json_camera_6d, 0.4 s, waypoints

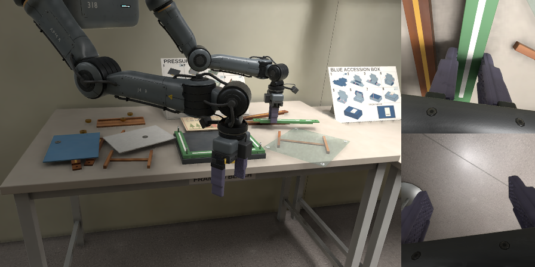R 70 117 761, -2 93 37, 58 -29 76, 94. L 320 -64 1380, -2 93 37, 1 37 -93, 27. Base. Camera 485, 3 -93 -37
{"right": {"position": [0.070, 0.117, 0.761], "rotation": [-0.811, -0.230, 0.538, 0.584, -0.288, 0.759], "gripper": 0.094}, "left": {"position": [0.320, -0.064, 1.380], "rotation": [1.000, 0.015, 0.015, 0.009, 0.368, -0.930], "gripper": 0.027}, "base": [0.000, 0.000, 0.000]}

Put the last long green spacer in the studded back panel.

{"right": {"position": [0.071, 0.117, 0.760], "rotation": [-0.811, -0.230, 0.538, 0.584, -0.289, 0.758], "gripper": 0.094}, "left": {"position": [0.304, -0.098, 1.322], "rotation": [0.999, 0.031, -0.013, -0.023, 0.366, -0.930], "gripper": 0.000}, "base": [0.000, 0.000, 0.000]}
